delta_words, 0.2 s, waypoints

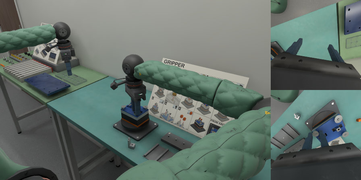R -23 512 796, 0 100 0, -40 0 91, 24. L -378 423 1088, 0 100 0, -29 0 96, 88. Camera 1487, -2 46 89, 100 5 0

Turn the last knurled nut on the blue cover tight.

R left 1 ccw 27 L right 0
